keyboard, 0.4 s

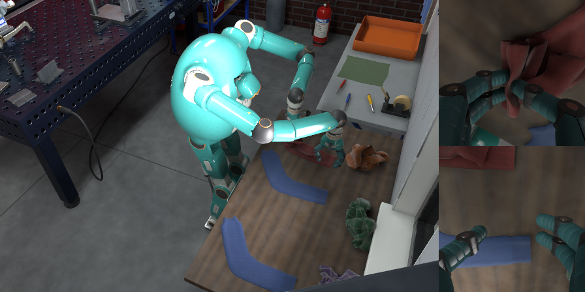R 410 1188 1101, 1 100 0, 90 -1 -44, 56, tips 0 -37 145, 12 35 146, -12 36 146. L 294 1257 1347, 0 100 0, 18 0 -98, 1, tips 0 8 142, 12 -9 144, -12 -10 145. Base. Camera 2078, -3 70 71, 100 4 0

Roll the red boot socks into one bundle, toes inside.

L> d4 r19 s13 q5 x1 thumb 0 -1 0
